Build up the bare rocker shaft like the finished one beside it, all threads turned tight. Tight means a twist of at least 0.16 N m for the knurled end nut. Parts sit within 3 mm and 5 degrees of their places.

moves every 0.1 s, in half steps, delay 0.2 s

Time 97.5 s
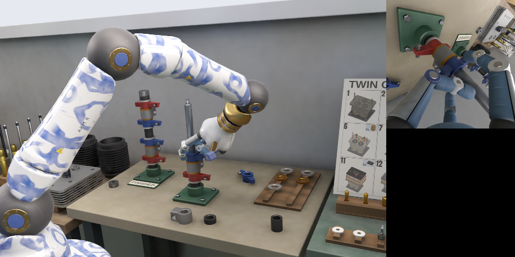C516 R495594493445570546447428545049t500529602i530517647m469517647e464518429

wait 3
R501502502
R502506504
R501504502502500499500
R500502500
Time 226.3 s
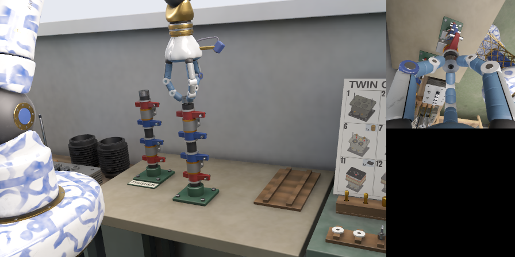C516 R492553496500600500429500430022t500481646i517510646m483510646e429465452

R501502497497558499500e428556608
R503500496499560498500e426586627
R503498496499554498500e440608624
R502498499498532496500e465578579
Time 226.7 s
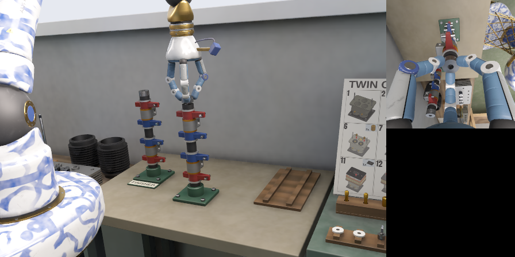C516 R492553496499600500406499465022t500481646i516510646m483509646e417475472

hold
R501498497500500500500
hold
Rt500518491i478487487m523487486
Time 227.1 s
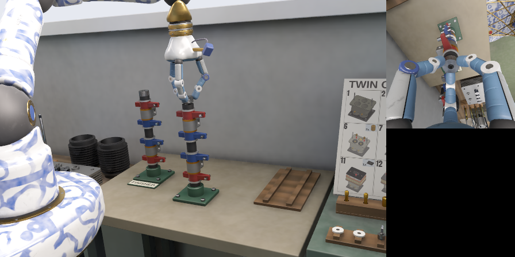C516 R492553496500600500402500478022t500481646i516510646m483510646e412485482

R501498497500498500500t500505498i493496497m507496497
R501498497500496500500t500499500i501500500m500501500
R501498497500494500500t500499500i501500500m499501500
R502500499500484500500t500498500i502501500m499501500
R502500499498450501500t500498499m499501499
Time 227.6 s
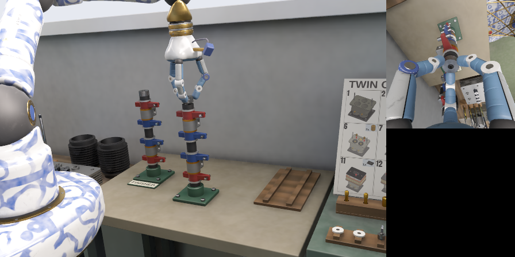C516 R492553496500600500403500476026t500480646i518511646m481510647e413485481

R500500500498414501500t500496500i504502500m497502500e507476479
R500500500501398502500t500496500m497502499
R499500498501396502500m497502500
R500500500500394500500t500498501m499501500
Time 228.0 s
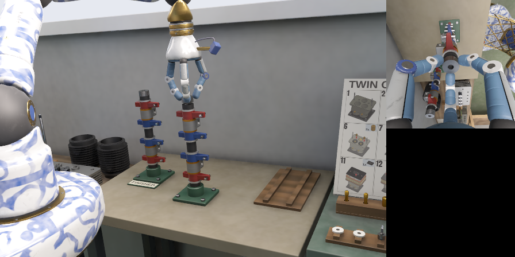C516 R493553496500600500422500437032t500477646i520512646m478512647e414480477

R498498501500394500500i501500500
R500498500500394500500e514476469
R500500500501394502500
R500500500499394503500
